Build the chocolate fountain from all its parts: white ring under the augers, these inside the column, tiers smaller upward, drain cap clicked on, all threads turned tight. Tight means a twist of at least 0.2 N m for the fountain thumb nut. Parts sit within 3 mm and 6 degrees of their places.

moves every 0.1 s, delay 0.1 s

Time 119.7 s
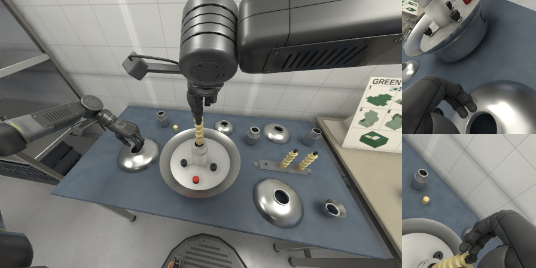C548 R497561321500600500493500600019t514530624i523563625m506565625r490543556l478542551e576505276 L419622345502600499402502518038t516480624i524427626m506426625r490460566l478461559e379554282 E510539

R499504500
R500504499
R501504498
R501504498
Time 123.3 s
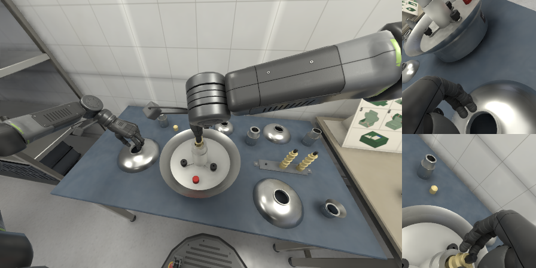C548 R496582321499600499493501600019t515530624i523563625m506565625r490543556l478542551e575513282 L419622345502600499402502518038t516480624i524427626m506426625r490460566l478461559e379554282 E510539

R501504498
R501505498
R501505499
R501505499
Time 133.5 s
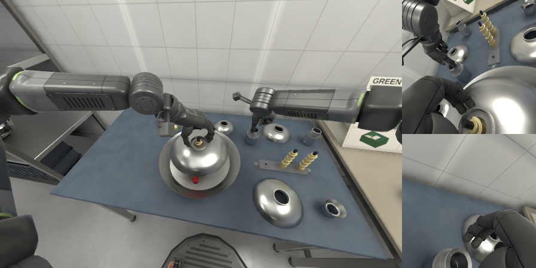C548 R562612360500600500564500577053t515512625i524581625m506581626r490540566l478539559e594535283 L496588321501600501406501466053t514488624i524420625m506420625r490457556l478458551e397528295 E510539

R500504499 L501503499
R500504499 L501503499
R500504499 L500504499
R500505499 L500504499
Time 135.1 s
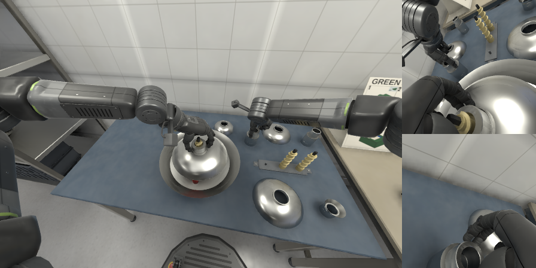C548 R562620361500600500564500577053t515512625i524581625m506581626r490540566l478539559e593540285 L497595321501600501406501466053t514488624i524420625m506421625r490457556l478458551e398531298 E510539

L500498499
hold
hold
hold
hold
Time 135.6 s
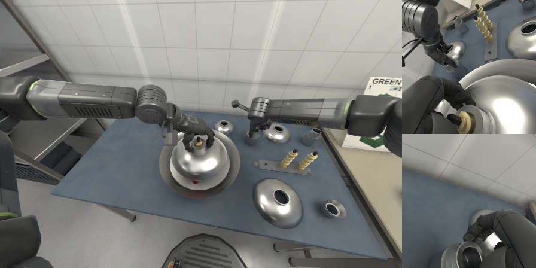C548 R562620361500600500564500577053t515512625i524581625m506581626r490540566l478539559e593540285 L496595321501600501406501466053t515488624i524421625m505421625r490457556l478458551e398531297 E510539

hold
Rt500505500i500495500m500495500 L500500499t501487499i500506500m500506499
Rm500494500 Lt500498500i500501500m500501500
Rt500505500i500495500m500494500 Lt500501500i500499500m500499500
Rt500504500i500495500m500494500 Lt500501500i500499500m500499500
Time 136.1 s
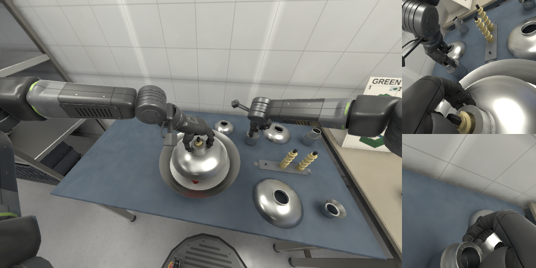C548 R562620361500600500564500577046t515516625i524577625m506577626r490540566l478539559e593540285 L496595321501600501406502466054t515489624i524420626m505420626r490457556l478458551e398532297 E510539

Rt500504500i500495500m500499500 Lt500502500i500498500m500498500
Rt500499499i500495500 Lt500502500i500497500m500497500
Rt501507499i500498500m500496499 Lt500504500i500496500m500495500
Rt501515497i499495499m500491497r500500497l501500498 Lt500502500
Rt502524495i499492498m500489496 Lm500496500
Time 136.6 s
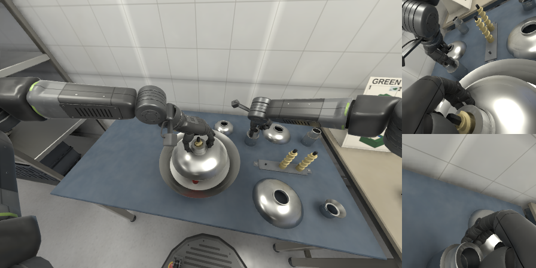C548 R562620361500600500564500577042t515516624i524573626m506574626r490540566l478539559e593540285 L496595321501600501406502466060t515492624i525416626m505417625r490457556l478458551e398532297 E510539

Rt501521496m500490497r500500497l501500497
R499494499t501515498i499495499m500493498r500500497 L501493499
R496481497500499500500l501500498 L501479499m500501500
R489466492500496500500t501516497i499494499m500492498r500500497l500500498 L500465499m500501500r500501502l500501501
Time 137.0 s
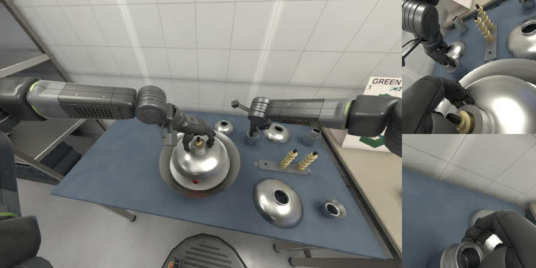C548 R562620360500600500564500577040t515518624i524573625m506573625r490540562l479540556e593539285 L496595321501600501406501466064t514493624i525415626m505414625r490457556l478458551e398531297 E510539

R477453484500492500500t501518496i499493498m500491497r500500497l500500498e502473492 L498458500500499500500t500499500r500503503l501503503
R466450477500488500500t501520495i499491498m500490497l500500498e500469491 L495464505500498500500i499500500m501500500r500502506l500501504
R459448475500486500500t501521495m499489497r500501497l500501498e496468491 L488480515500496500500r500501504l500501503
R458449474500485500500l500501498e495470491 L479498528500494500500r500500503l501501506
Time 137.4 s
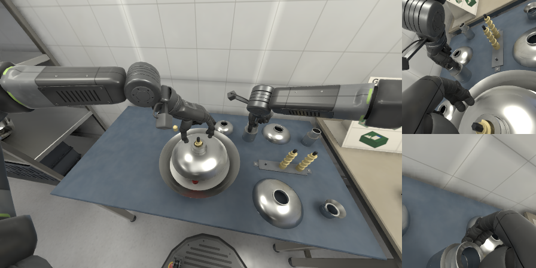C548 R554604356501600500557500582039t515519624i524573625m506574625r490540559l479540554e593530282 L496581322501600501406502465063t514493624i524415626m506414625r490460559l478460553e396527294 E510539

R457449474500485500500l500501498e493471491 L470510541499492500500r500500502
R456453472500485500500e492475492 L464518549499490500500r500500502
R454454471499484501500r500501499l500501499e489476493 L460520553500489500500r500500502
R453454470499484501500e487476493 L459520555501489500500r500500502
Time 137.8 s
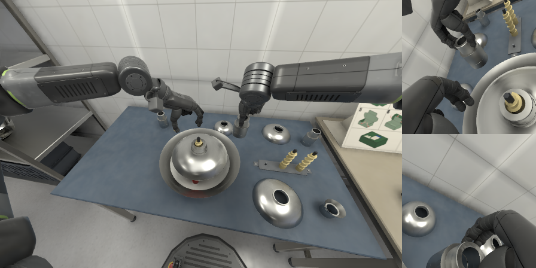C548 R537585345501600500539499592039t515519624i524573625m506574625r490541557l478541552e591518278 L485584337501600500410501456063t515493624i524415626m506414625r490460563l479461559e392531293 E510539

R454455470500484500500e484477494 L459520555500489501500r500500502
R453457469500484500500t500520495r499502499e482479495 L460521555500488501500
R453458470500483500500e481481496 L460521555501488501500
R454467470499483501500e480485498 L460521554501489501500
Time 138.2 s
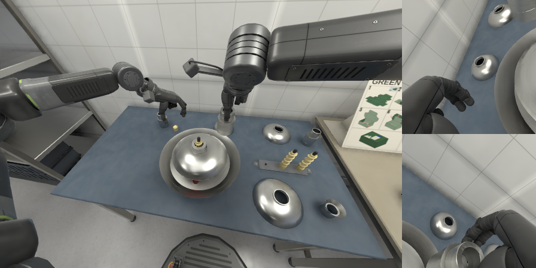C548 R518567334501600500517500599039t515519624i524573625m506574625r490542556l478542551e585509275 L469592360501600499419501442063t514493624i524415626m506414625r490460565l479461559e392537294 E510539

R456480472500484501500 L460520555501489501500
R463496475500487501500 L461520555500489500500
R476513483500491500500 L464519551500489500500
R488523491 L470519543501490501500
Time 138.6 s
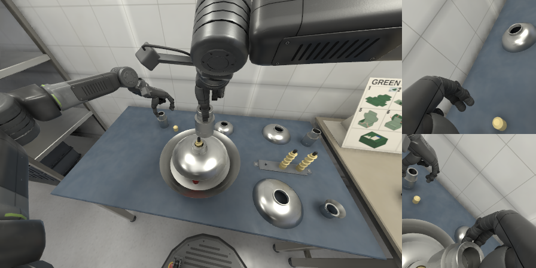C548 R500559323500600500495500600039t515519624i524573625m506574626r490543556l478542551e578505276 L452601382501600499428500430063t515493624i524415626m506414625r490460566l479461559e397544299 E510539

R496526496499498501500 L480519530501493501500
R500522498 L489516516
L497509505501499500500e507505505
R501502498e498499500
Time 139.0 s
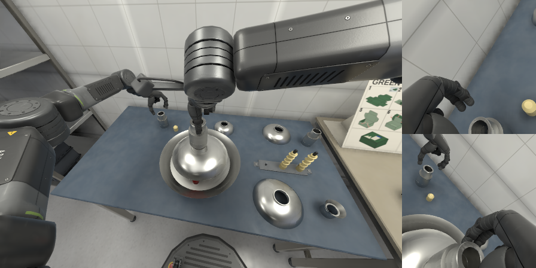C548 R497569321500600499491501600039t515519624i524573625m506574626r490543556l478542551e576508279 L442610395500600499436499423063t515493624i524415626m506414625r490460566l479461559e405551304 E510539

hold
L501497499
hold
hold
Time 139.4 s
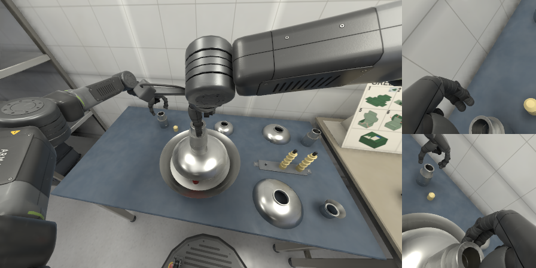C548 R497570321500600499491501600039t515519624i524573625m506574626r490543556l478542551e576508279 L442611396500600500436500423063t515493624i524415626m506414625r490460566l479461559e405551305 E510539

hold
hold
L501497498
L501497498
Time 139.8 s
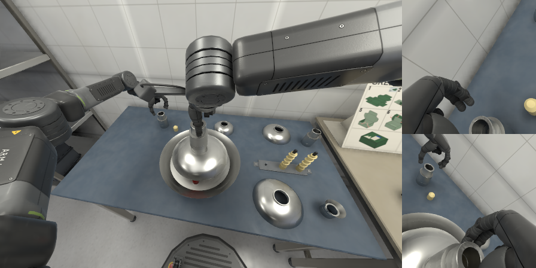C548 R497570321500600499491501600039t515519624i524573625m506574626r490543556l478542551e576508279 L442611396500600500436500423063t515493624i524415626m506414625r490460566l479461559e405551305 E510539

hold
hold
R501499499501500500500
R501500500501500499500
R501502500501500499500
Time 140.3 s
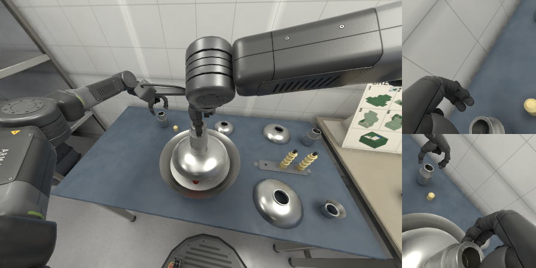C548 R497571321500600500491500600039t515519624i524573625m506574626r490543556l478542551e576508279 L442610396500600500436500423063t515493624i524415626m506414625r490460566l479461559e405550305 E510539

R501503499501500499500
R501504499
R501504498
R501504498
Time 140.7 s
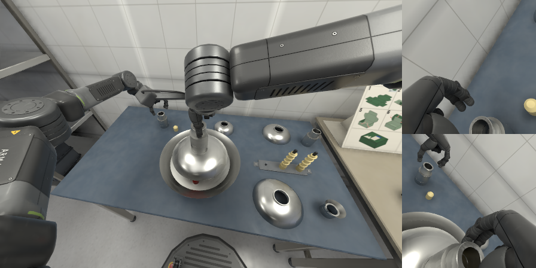C548 R497573321501600501491499600039t515519624i524573625m506574626r490543556l478542551e576509279 L442610396500600500436500423063t515493624i524415626m506414625r490460566l479461559e405550305 E510539

R501503498
R501503499
R501504499t499520496m501488496
R501504499
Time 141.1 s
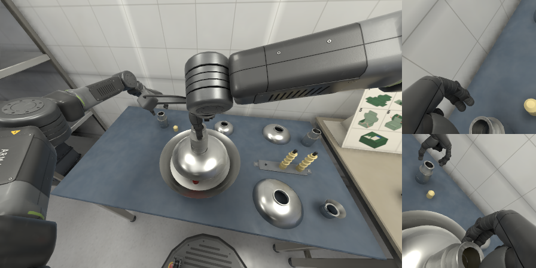C548 R497575321501600501491499600039t515519624i524573625m506574626r490543556l478542551e575509280 L442610396500600500436500423063t515493624i524415626m506414625r490460566l479461559e405550305 E510539

R501504499
R501503499
R501503498t502521495m499489496
R500502498
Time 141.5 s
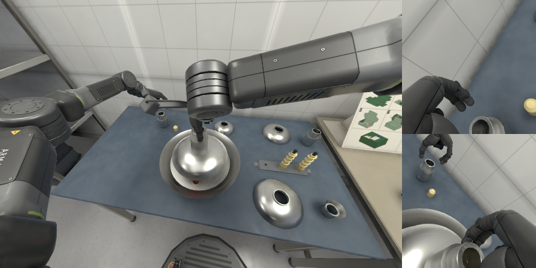C548 R497577321501600501491499600039t513519624i524572625m507574625r490543556l478542551e575511281 L442610396500600500436500423063t515493624i524415626m506414625r490460566l479461559e405550305 E510539

R501502499
hold
hold
Rt501512498i499494499m500493498
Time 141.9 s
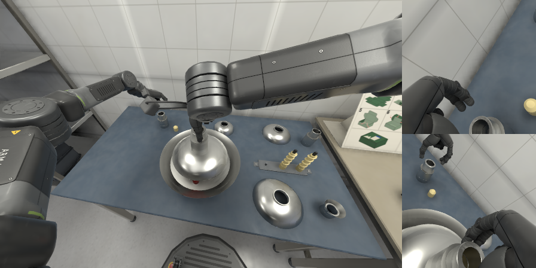C548 R497577321501600501491499600039t514519624i524573625m506574625r490543556l478542551e575511281 L442610396500600500436500423063t515493624i524415626m506414625r490460566l479461559e405551305 E510539

Rt500502500i500499500m500499500
R502500499t500499500i500501500m500501500
R501497498t500499500i500502500m500502500
R501486498t500499500i500502500m500502500
R502474498t499498500i500502500m500503500
R508468496500497500500t500495500i500505500m500505500r500498502l500499502e511488488
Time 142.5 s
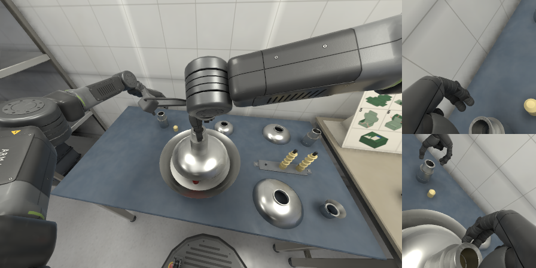C548 R497574321501600501491500600045t514516624i524575625m506576625r490543556l478542551e575510280 L442610396500600500436500423063t515493624i524415626m506414625r490460566l479461559e405551305 E510539

R516473492500492500500i500505500r500499504l501498503
R532483485500484500500t501498500r501497505l501498505
R545496480500478501500r500499506
R553513477500474501500i500501500e571530475
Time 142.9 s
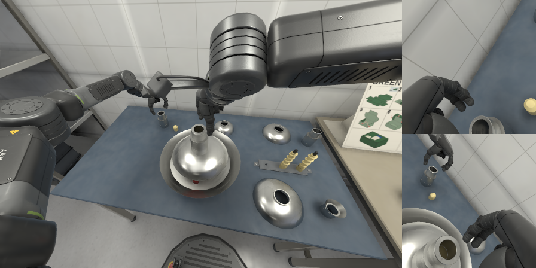C548 R505565317501600501476500597053t514513624i524580625m506581625r490540560l479540555e585507275 L443610396501600500436500423063t515493624i524415626m506414625r490460566l479461559e405550305 E510539

R553528476500474501500r500500504l500500502e567537471
R551538476500475500500r500500502e561543468
R549543477500475500500r500500502l500500502e555548464
R548545478500475500500e549548459
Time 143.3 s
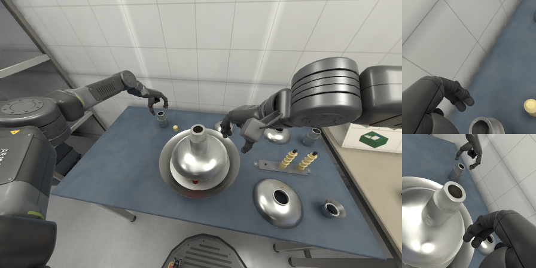C548 R525577308500600501444499583053t515513624i524581625m506581625r490540565l478539557e612521263 L442610396500600500436500423063t515493624i524415626m506414625r490460566l479461559e405550305 E510539

R550545478500475500500r500500501l500500502e542545453
R550545477500475500500l501500501e536541449
R550546477500475500500e527536450
R550545478500474500500e521532452
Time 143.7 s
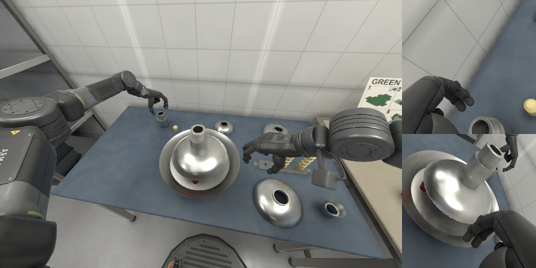C548 R545595299499600501419499559053t515513624i524581625m506581625r490540566l479539559e629540245 L442610396500600500436500423063t515493624i524415626m506414625r490460566l479461559e405550305 E510539

R549544479501474500500
R546544480501476500500
R542540482501478500500
R530534486501484499500
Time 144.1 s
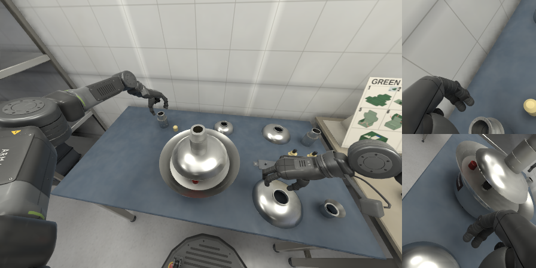C548 R564613291497600501405497530053t515513624i524581625m506581625r490540566l479539559e635551228 L442610396500600500436500423063t515493624i524415626m506414625r490460566l479461559e405551305 E510539

R517527492500490499500
R506515497
R501505499
hold
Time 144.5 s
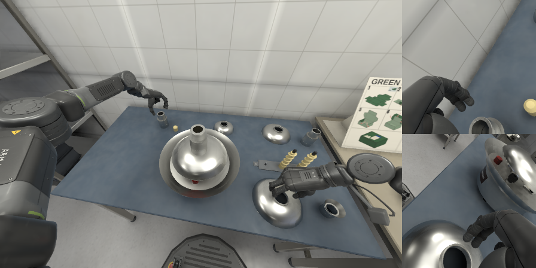C548 R570623288498600500402498518053t515513624i524581625m506581625r490540566l479539559e635555224 L442610396500600500436500423063t515493624i524415626m506414625r490460566l479461559e405551305 E510539

hold
R500499499
hold
R500501499
R499503499
R499504499
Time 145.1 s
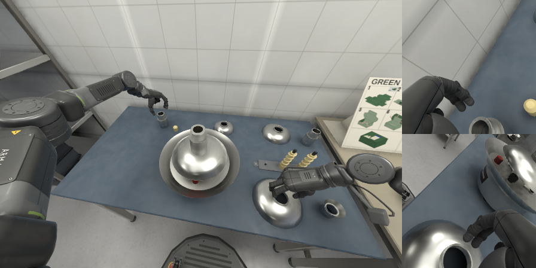C548 R570623288498600500402498518053t515513624i524581625m506581625r490540566l479539559e636555224 L442610396500600500436500423063t515493624i524415626m506414625r490460566l479461559e405551305 E510539

R499504499
R499504499
R499504499
R500504499
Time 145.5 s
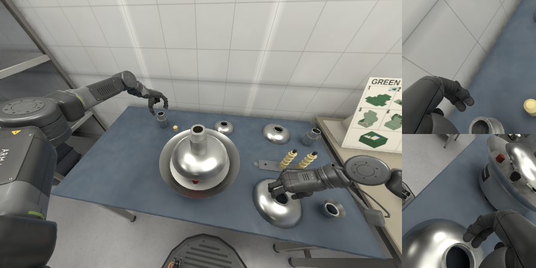C548 R570625288498600500402498518053t515513624i524581625m506581625r490540566l479539559e635555225 L442610396500600500436500423063t515493624i524415626m506414625r490460566l479461559e405551305 E510539

R500504499
R500504499
R500504499
R500504499
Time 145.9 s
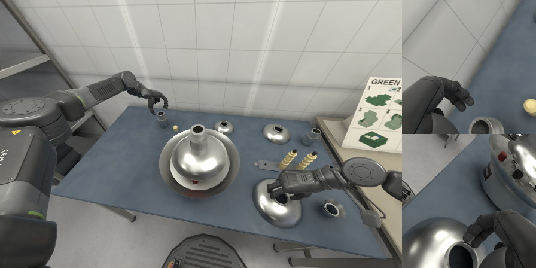C548 R570627288498600500402498518053t515513624i524581625m506581625r490540566l479539559e635556225 L442610396500600500436500423063t515493624i524415626m506414625r490460566l479461559e405551305 E510539

R500504499
hold
R500502499
hold
hold
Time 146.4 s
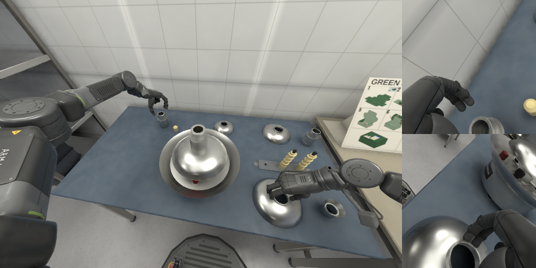C548 R570628288498600501402498518054t515512624i524581625m506581625r490540566l479539559e635556226 L442610396500600500436500423063t515493624i524415626m506414625r490460566l479461559e405551306 E510539

Rt500505500i500495500m500495500
hold
Ri499500500
R501502499m500501500
hold
Rt500501500
Rt501508500i500496500m500496500
Rt501515498i500492499m500492499r500500497l500500497
Rt502522496i499489499m500489498
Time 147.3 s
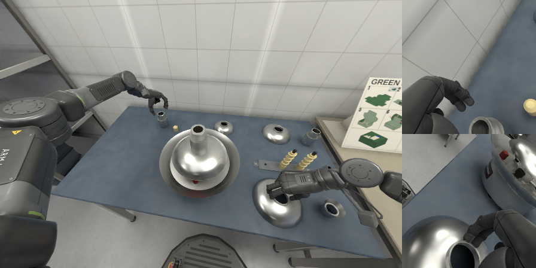C548 R570628288498600500402498518053t515513624i523581625m506581625r490540566l479539559e635556226 L442610396500600500436500423063t515493624i524415626m506414625r490460566l479461559e405551306 E510539

Rr500500497
R499494499t501521497i499489499m499489498r500500497l501501498
R498480500l501501498
R491461504501502501500r500500497l501501498e500488500
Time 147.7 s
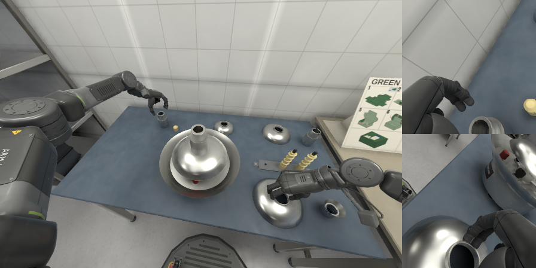C548 R570627288499600500402499518048t515516624i524579625m506579625r490540562l479540556e635556226 L442610396500600500436500423063t515493624i524415626m506414625r490460566l479461559e405551305 E510539

R481446507501504501500m500490498r500500497l500500498
R471437510501505501500
R468436512500506500500r500501497l500500498
R465437515500507500500e492474529
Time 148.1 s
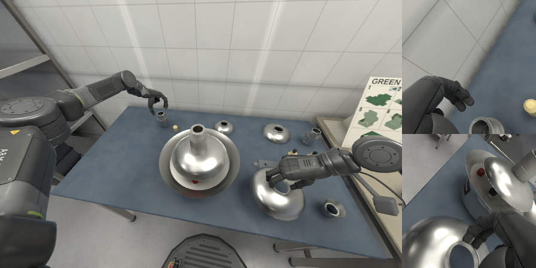C548 R562606292498600501403498523048t515516624i524579625m506578625r490540559l479540553e635551227 L442610396500600500436500423063t515493624i524415626m506414625r490460566l479461559e404550305 E510539

R462439516500508500500
R459442517500508500500r499501499l500501499
R458443517500509500500
R457443518500509501500e474462537
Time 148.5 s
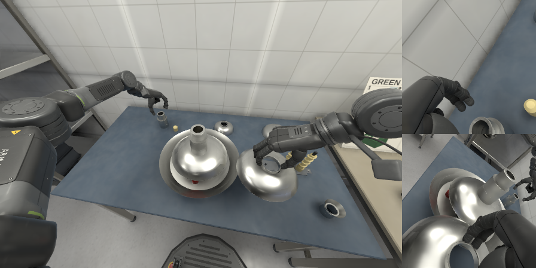C548 R546583299499600501406498533048t515516624i524579625m506578625r490541557l479541552e631540240 L442610396500600500436500423063t515493624i524415626m506414625r490460566l479461559e405551305 E510539

R457443518500509501500r500502499
R456448518500509501500
R456456518500509500500
R452470520500510500500e460468531
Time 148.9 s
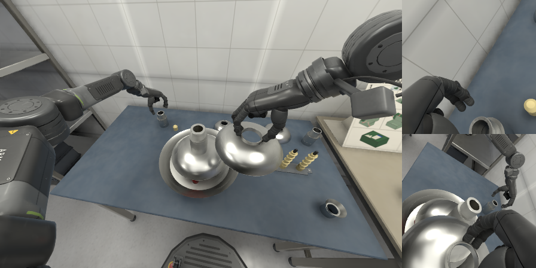C548 R529561306498600501411498545048t515516624i524579625m506578625r490543556l478542551e620524254 L442609396500600500436500423063t515493624i524415626m506414625r490460566l479461559e404550305 E510539

R444484524501512501500e452468532
R441495525501512501500e447471531
R444501524501511500500e446477528
R456507519501509500500e457486521
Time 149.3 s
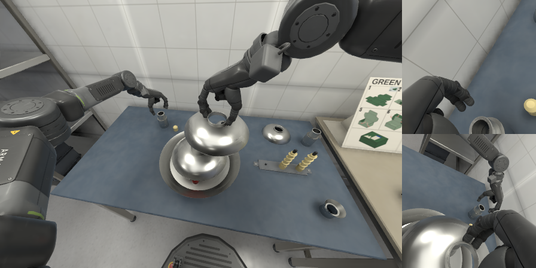C548 R507556316499600501418498558048t515516624i524579625m506578625r490543556l478542551e602512267 L442610396500600500436500423063t515493624i524415626m506414625r490460566l479461559e405550305 E510539

R473518512501506501500e473497515 L501498498
R488525505500504501500
R498528501
R501521499
